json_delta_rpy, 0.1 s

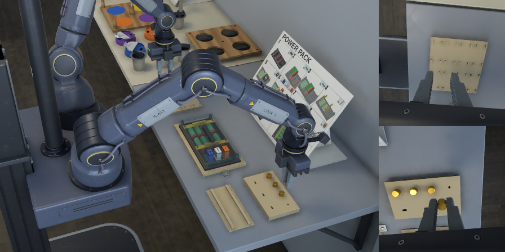R 562 -360 96, 0 0 -100, -1 -100 0, 15. L 414 265 117, 0 0 -100, 100 -2 0, 28. Base. Camera -120 -1261 1169, 30 72 -63, 93 -37 2

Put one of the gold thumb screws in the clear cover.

{"right": {"position": {"x": -2.6, "y": 26.3, "z": 1.1}, "grip": 0.00}, "left": {"position": {"x": -0.4, "y": 0.0, "z": -0.3}}}
